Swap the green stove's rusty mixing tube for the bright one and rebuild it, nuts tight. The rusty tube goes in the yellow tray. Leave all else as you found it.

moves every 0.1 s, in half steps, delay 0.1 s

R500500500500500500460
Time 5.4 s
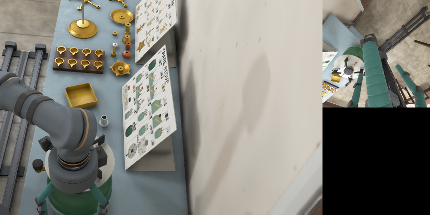C549 R487739370499600500503500400128e437675399

R502504518500492500460
R505508544500480500460
R508512572500464500460
R511514594500446500460
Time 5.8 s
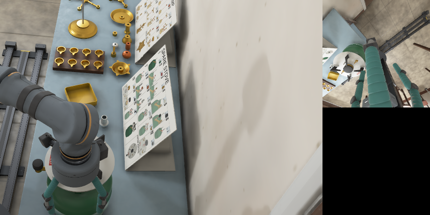C549 R488740378499600500519500402103e436673404

R513516602500432500460
R513518600500424500460
R512518598500420500460
R511516594502420500460
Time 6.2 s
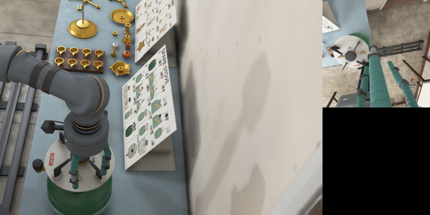C549 R491744401499600499569500428067e434670415

R512516596502420500460
R512516596500420500466
R513516600500420500500
R512518606502420500500
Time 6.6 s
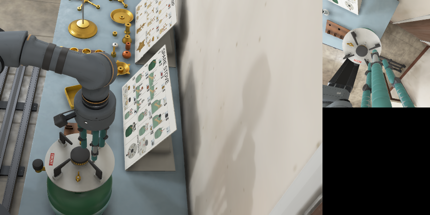C549 R494748422500600499598500482031e435670424

R513526602502428500500
R512536590500442500500
R507546562502464500500
R503554528501486498500
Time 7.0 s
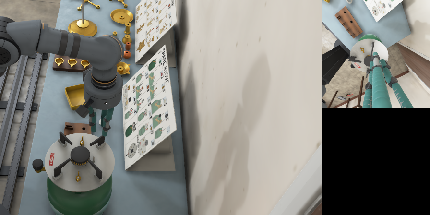C549 R497754441499600499597501525024e439671431

R501542504
R499518496
R500502498502500500500
hold
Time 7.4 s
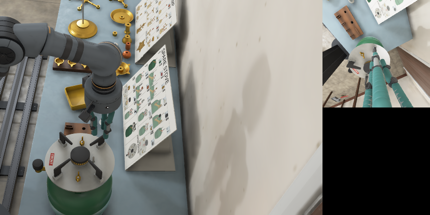C549 R497762442500600500596500528024e440672432

hold
R500504498
R497522505
R493538512498498500500
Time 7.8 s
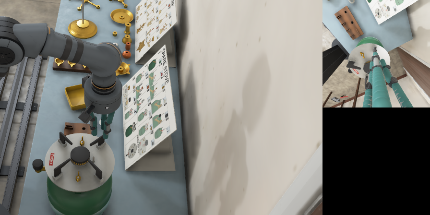C549 R497763443500600500596500528024e441673432

R494542510
R499536504
R500530498
R500522498
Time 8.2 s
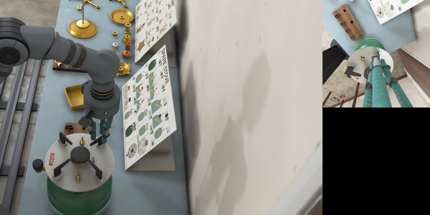C549 R496772444500600499596500529024e443674433

R498512500
hold
hold
hold
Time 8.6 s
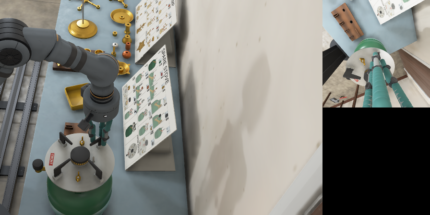C549 R496773444500600499596500529024e443674433

R500500500500500500476
hold
hold
hold
hold
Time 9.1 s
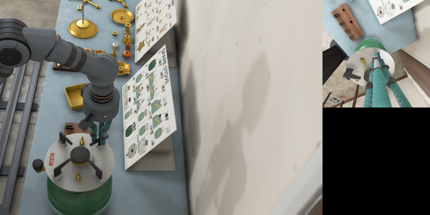C549 R496773444500600499596500529012e443674433

hold
hold
hold
R500496500
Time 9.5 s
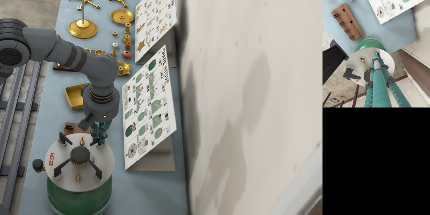C549 R496773444500600499596500529010e443674433

R500472500
R500444500
R499420502
R493412512500504500500
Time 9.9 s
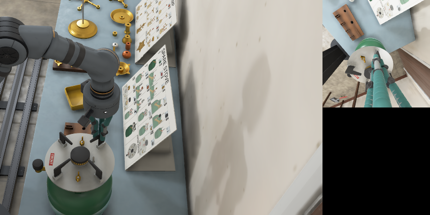C549 R496765444500600499596500529010e439672433

R473434546500510502500
R453468582500516502500
R443498601499522502500
R442516605500524502500
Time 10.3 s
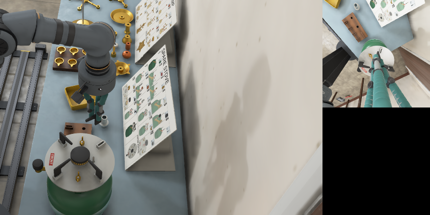C549 R489753457501600500598500520010e432669440

R446542594500526502500
R451564583502528501500
R459580574502530500500
R463592567502530500500
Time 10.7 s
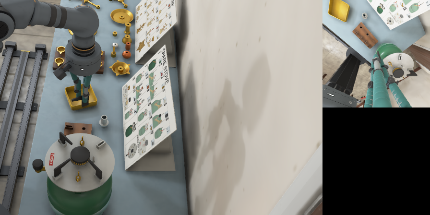C549 R478764477500600499600500499010e431669450

R467600558502530500500
R472602551502530500500
R473604548504530499500
R475604548504528499500e536542561
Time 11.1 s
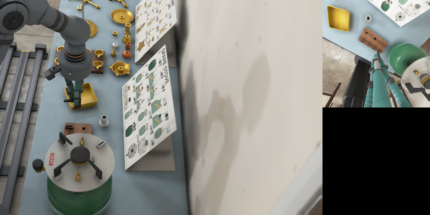C549 R471787490500600499597500476010e438674464

R474600546502526500500
R478594543502524500500
R481586540502518500500
R482578535502514500500
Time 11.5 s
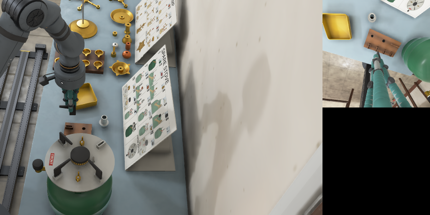C549 R465809500500600499591500458010e445685479

R487568524502512500500
R495560514502508500500
R499552504
R500540502
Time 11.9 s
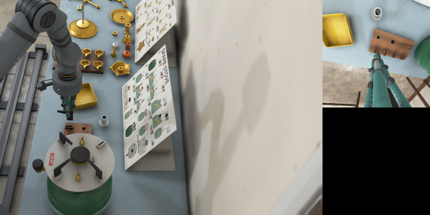C549 R463823505500600499588500452010e448695488

R500522500
hold
hold
hold
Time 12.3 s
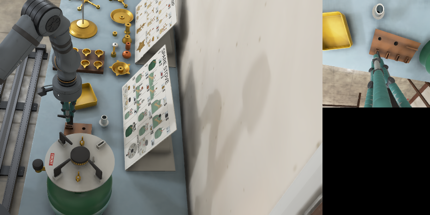C549 R462828505500600500588500452010e449698489

R500504500
R498508500500498500500
R496508499
R496508499498498500500
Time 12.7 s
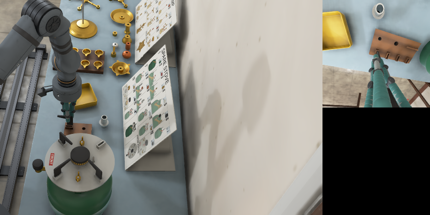C549 R462829505500600500588500452010e449698489

R498510499
R498510500
R500508500
R500506500
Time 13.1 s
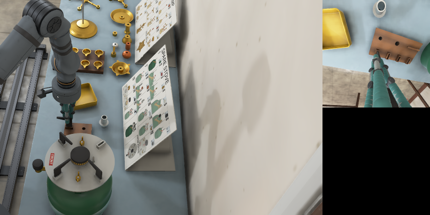C549 R462831505500600499588500453010e450700491

R500504500
hold
hold
hold
R500504500
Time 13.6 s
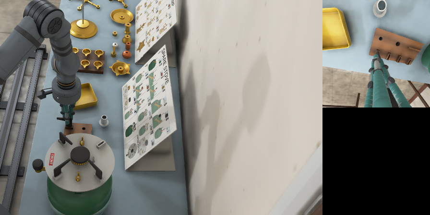C549 R462832505500600499588500453010e450701491

R500510500
R500514500
R500512500
R500506500
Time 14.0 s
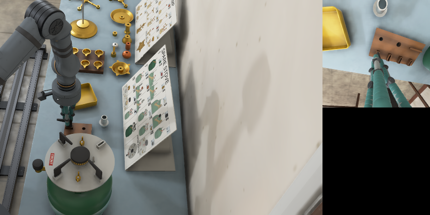C549 R462834505500600499588500453010e451703492

hold
hold
R500504500500500502540
R500504500500500500540
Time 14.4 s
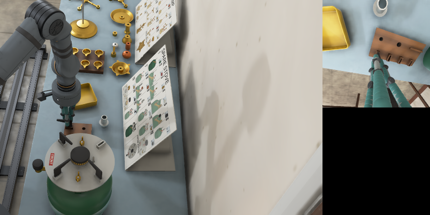C549 R462834505499600499588500453012e451703492

R500502500500500500540
R500498500500500500540
R502498500500500500540
R500500500500500500533
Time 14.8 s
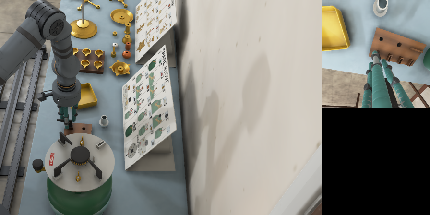C549 R462834505499600499588500453042e451703492

hold
hold
hold
hold
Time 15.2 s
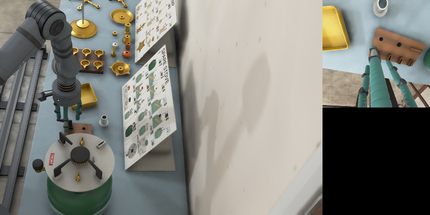C549 R462835505499600499588500453066e451703492

R500484500
R500458500
R500430494500498500500
R502410485500496500500
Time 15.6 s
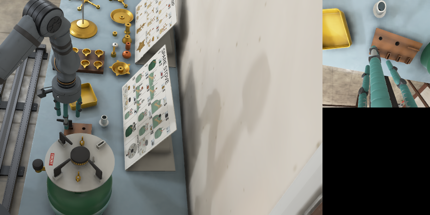C549 R462828505500600499589500453066e450699491

R506398474500494500500
R511392462499492502500
R513390453499490502500
R512388451498488500500
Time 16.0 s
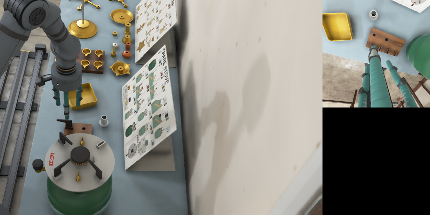C549 R464802497500600500591500459066e440679472

R512388450498488500500
R514390449498486500500
R517394444499486502500
R519400435499486502500
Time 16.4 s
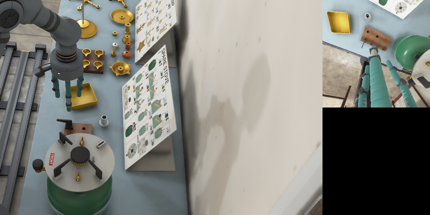C549 R467777486500600500595500469066e429669454

R524410422498486500500
R526424409498488500500
R532442397498488500500
R536462388498488500500
